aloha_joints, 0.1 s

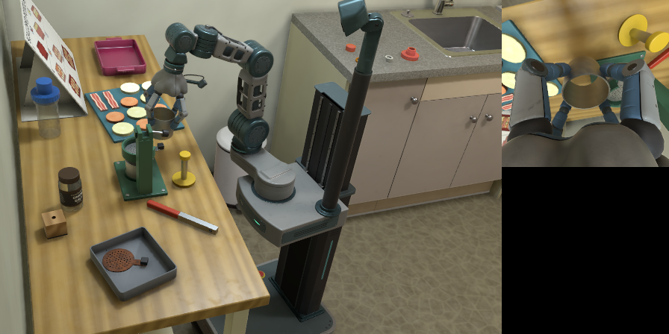R joints 80 -83 -5 80 6 94 -28, 419 -149 1212, 20 2 -98, 89 42 19, 74, tips 0 -47 157, 46 0 157, 0 47 157, -46 0 157. Torso joints 582. Base. Camera 1007 1230 2173, -45 -66 -60, -86 49 11
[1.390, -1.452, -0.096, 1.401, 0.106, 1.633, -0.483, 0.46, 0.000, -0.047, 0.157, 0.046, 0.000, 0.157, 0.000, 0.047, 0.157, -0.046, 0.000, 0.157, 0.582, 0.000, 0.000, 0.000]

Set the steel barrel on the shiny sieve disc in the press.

[1.245, -1.343, -0.007, 1.155, 0.074, 1.782, -0.501, 0.37, 0.000, -0.022, 0.149, 0.008, 0.000, 0.142, 0.000, 0.009, 0.142, -0.008, 0.000, 0.142, 0.582, 0.000, 0.000, 0.000]
